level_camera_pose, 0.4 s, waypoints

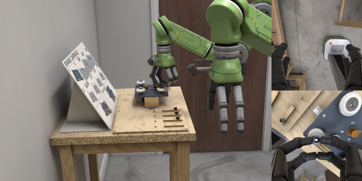R 102 433 1424, 0 100 0, -70 0 71, 11, tips 18 -14 131, 18 13 131, -18 7 129, -18 -7 129. L 203 326 800, 0 100 0, 1 0 100, 126, tips 18 74 147, 18 -74 147, -18 -74 147, -18 74 147. Base. Camera 1336, -1 30 95, 100 5 0
R525608606500600500430500571011t500500500i500500500m500500500r500500500 L551582450500600500501500600126t500500500i500500500m500500500r500500500 B500500500

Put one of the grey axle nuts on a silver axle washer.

R522608607500600500401500485021t500496500i500504500m500508501r500492501
